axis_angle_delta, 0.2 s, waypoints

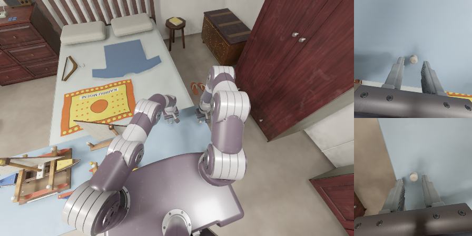R 418 -335 44, 0 0 -100, -1 100 0, 36. L 475 -132 44, 0 0 -100, 0 100 0, 36. Base. Head -18 60. Camera 7 -23 910, 47 -15 -87, -31 -95 0

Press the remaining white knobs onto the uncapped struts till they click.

right position: 0.0 0.0 0.0; rotation: 0.44 0.90 -0.01 0.3
left position: 0.0 0.1 0.0; rotation: -0.49 -0.76 -0.43 0.3
base: 0.0 -0.1 0.0
